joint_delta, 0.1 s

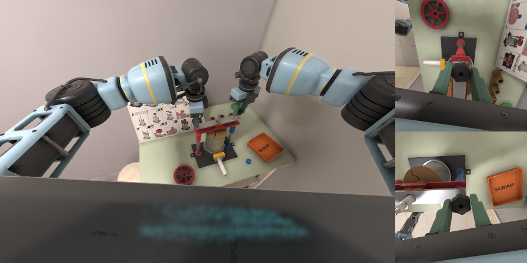R joints 99 25 -97 72 94 -85 -164, 547 -162 283, 0 0 -100, 51 -86 0, 32. L joints 91 14 -84 82 -96 93 166, 477 32 283, 0 -1 -100, 99 16 0, 32. Torso joints 520. Base. Camera 84 3 689, 64 3 -77, 5 -100 0

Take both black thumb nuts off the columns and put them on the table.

R490503503463495504590468 L480561491561487484463469 B500500500
